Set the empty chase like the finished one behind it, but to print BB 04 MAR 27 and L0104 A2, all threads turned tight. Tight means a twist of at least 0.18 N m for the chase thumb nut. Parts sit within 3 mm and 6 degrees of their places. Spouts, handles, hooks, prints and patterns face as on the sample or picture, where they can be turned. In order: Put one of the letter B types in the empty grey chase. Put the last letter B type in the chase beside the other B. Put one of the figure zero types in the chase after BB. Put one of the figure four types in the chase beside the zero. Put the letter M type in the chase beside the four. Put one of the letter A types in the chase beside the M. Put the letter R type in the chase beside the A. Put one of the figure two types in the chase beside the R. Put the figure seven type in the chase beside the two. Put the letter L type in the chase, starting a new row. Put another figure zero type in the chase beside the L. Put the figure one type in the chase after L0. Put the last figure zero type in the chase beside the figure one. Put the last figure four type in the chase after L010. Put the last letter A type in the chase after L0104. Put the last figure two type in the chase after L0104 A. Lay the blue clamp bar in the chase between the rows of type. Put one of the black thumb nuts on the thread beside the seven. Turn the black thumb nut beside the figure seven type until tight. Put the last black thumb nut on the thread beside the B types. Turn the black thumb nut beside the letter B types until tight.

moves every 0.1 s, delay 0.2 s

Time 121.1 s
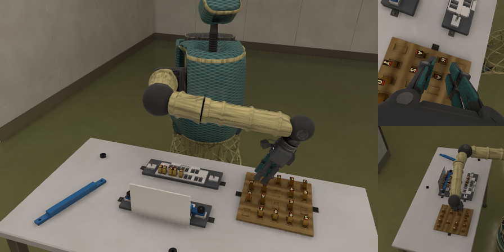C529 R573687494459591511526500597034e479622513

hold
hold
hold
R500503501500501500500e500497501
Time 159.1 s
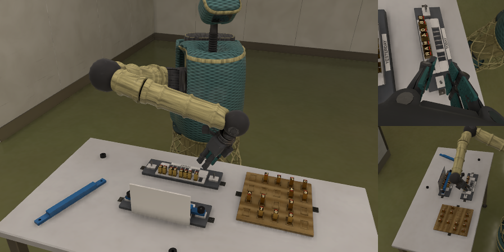C529 R525683509466587535573500569031e433606527

R543500501499545499500
R545500500499545499500e505491502
R545500499499545499500e504486505
R544499499499545499500
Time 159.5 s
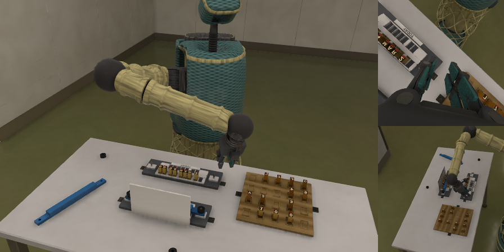C529 R543683510494588547599501511031e436605526

R544499498498545499500
R544500497498545499500
R544499497499545499503e519464514
R542499496499545500500
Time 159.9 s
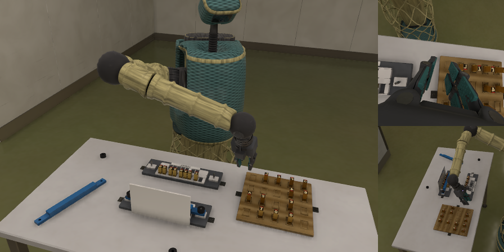C529 R562684509523589539585501447031e440598528

R540499495498544501500
R537500495499541500500e541458520
R532501496499536500500e545460522
R526503497499530500500e546464524
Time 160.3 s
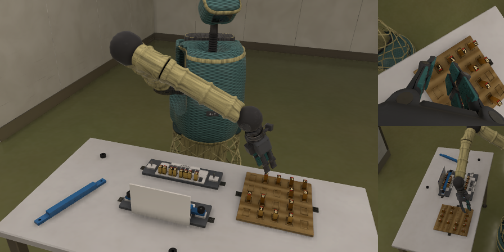C529 R580684507540590516534501406034e453581534

R521504498499524500500e542472521
R516505499499518500500e534480516
R510504498499513500500
R506504499500508500500
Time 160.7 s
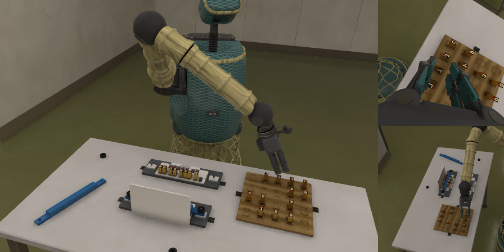C529 R592685505542590496489501401034e472567543

R504503500500505500500
R502503500
R501502500
hold
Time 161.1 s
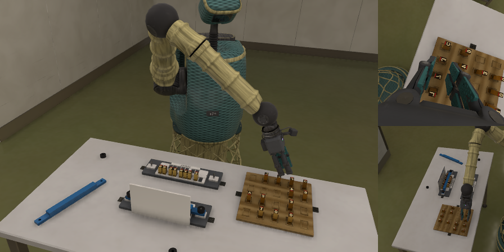C529 R595687505541591490474500403034e481563547

hold
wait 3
R500503500500501501500
R500506500500502501500
R500509500
